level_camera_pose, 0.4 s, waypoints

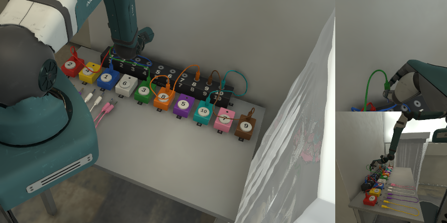R -47 765 1030, -32 70 64, 81 -15 57, 2, tips 14 36 124, 16 60 124, 7 44 63. Base. Camera 1653, 7 75 66, 100 -9 0
R488691508468570564581485557002t500500500i500500500m500500500 B500500500

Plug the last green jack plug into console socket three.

R490702510469570565582486555000t502513496i502488495
